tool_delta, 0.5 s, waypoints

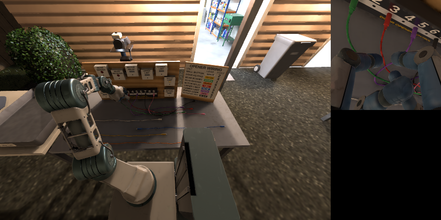R -315 574 643, 18 85 50, 94 0 -34, 21, tips 0 -20 157, 24 0 158, 0 20 157, 24 0 99. Base. Head -90 48. Camera 726, 0 74 67, 100 0 0

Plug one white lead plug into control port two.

R497616493476471552499t500499500i499500499m500500500r500500500 B500500500 E501500
